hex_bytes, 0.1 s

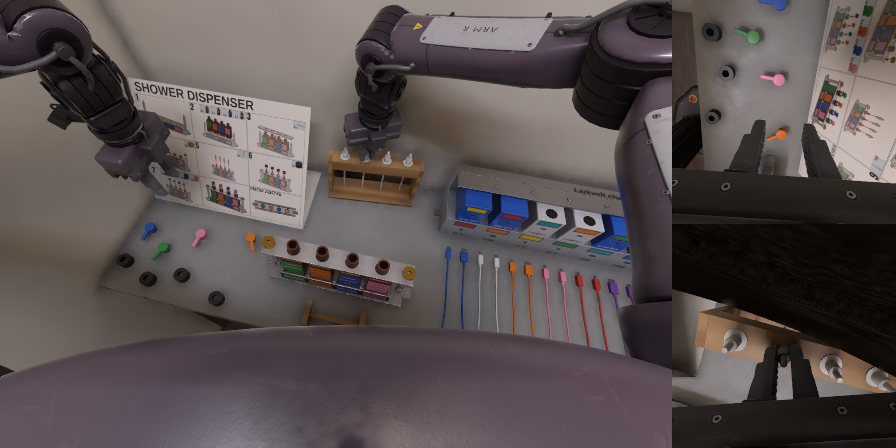R 73 527 476, -3 99 12, 98 0 22, 12. L -326 453 342, 0 100 0, 21 0 98, 35. Base. Camera 679, 0 88 48, 100 0 0

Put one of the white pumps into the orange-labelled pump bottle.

8057FE7D5800800800E92800800800800800800ADF800800800
